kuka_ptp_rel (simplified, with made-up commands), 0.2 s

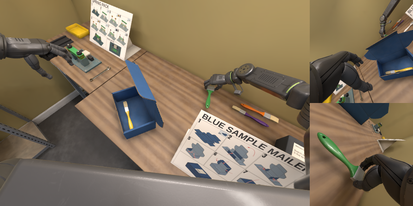R joints 75 43 -105 58 135 -40 -91, 620 -271 57, 23 -6 -97, 26 97 0, 35, tips 13 17 104, 20 65 105, 5 65 105, -8 35 48, -18 35 43. L joints 122 102 -101 126 108 -64 -14, 394 334 354, 13 -11 -98, -76 63 -18, 60, tips 12 -3 105, 20 -75 106, 5 -76 106, -8 -34 55, -18 -33 50. Torso joints 850. Base. Head 6 57. Camera 124 7 626, 53 5 -84, 10 -99 0

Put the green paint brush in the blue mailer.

R: PTP_REL {A1 8.03, A2 4.08, A3 -3.23, A4 8.99, A5 -3.55, A6 -0.70, A7 8.05}
R: GRIP(20.0)
R: SET_thumb({thumb_x 0.2, thumb_y 2.2, thumb_z -2.4})
R: SET_middle({middle_x -0.4, middle_y -1.4, middle_z -0.9})
L: PTP_REL {A1 -0.07, A2 -0.10, A3 -0.09, A4 -0.05, A5 -0.06, A6 0.12, A7 0.00}
L: GRIP(60.2)
